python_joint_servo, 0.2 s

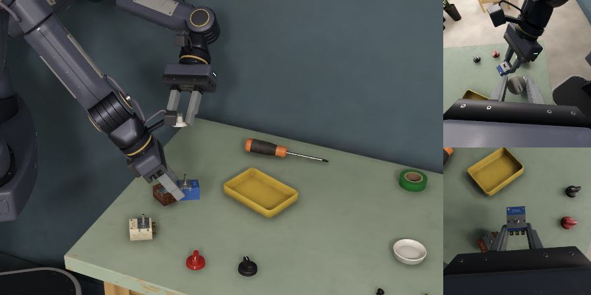R joints -28 23 -55 121 -115 -8 95, 474 -347 926, 55 -10 -83, -4 -99 9, 34. L joints -27 68 12 44 23 75 76, 500 -236 1026, -36 -68 -64, -79 59 -19, 37. Torso joints 498. Camera 299 -1558 1822, 18 82 -54, 98 -21 1
right.servo_j([-0.489, 0.403, -0.953, 2.115, -2.006, -0.140, 1.664])
right.gripper.move(0.034)
left.servo_j([-0.465, 1.181, 0.203, 0.771, 0.405, 1.311, 1.335])
left.gripper.move(0.037)
torso.move(0.498)

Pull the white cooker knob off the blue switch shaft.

right.servo_j([-0.294, 0.408, -0.786, 2.082, -1.857, -0.063, 1.610])
right.gripper.move(0.025)
left.servo_j([-0.471, 1.183, 0.192, 0.782, 0.421, 1.247, 1.386])
left.gripper.move(0.027)
